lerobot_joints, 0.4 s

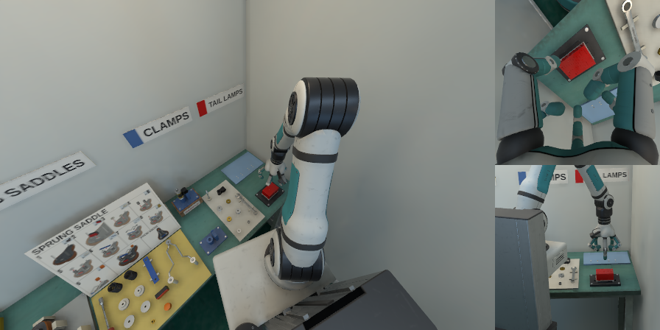R joints 25 21 126 2 32 -47, 444 -173 1007, 2 1 -100, 93 36 2, 94, tips 0 -55 147, 26 -9 107, 32 44 147, -32 45 147, -26 -9 108. Torso joints 795. Base. Camera 13 156 1737, 60 -25 -76, -39 -92 0
{"j1.pos": 24.8, "j2.pos": 21.2, "j3.pos": 125.7, "j4.pos": 1.7, "j5.pos": 32.3, "j6.pos": -47.2, "grip.pos": 59, "thumb_x.pos": 0.0, "thumb_y.pos": -54.8, "thumb_z.pos": 146.7, "index_x.pos": 25.9, "index_y.pos": -8.6, "index_z.pos": 107.4, "middle_x.pos": 32.0, "middle_y.pos": 44.2, "middle_z.pos": 146.6, "ring_x.pos": -32.0, "ring_y.pos": 44.6, "ring_z.pos": 147.1, "little_x.pos": -25.9, "little_y.pos": -8.8, "little_z.pos": 108.5, "t1.pos": 794.9, "forward.pos": 0.0, "left.pos": 0.0, "turn_left.pos": 0.0}

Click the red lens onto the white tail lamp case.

{"done": true}
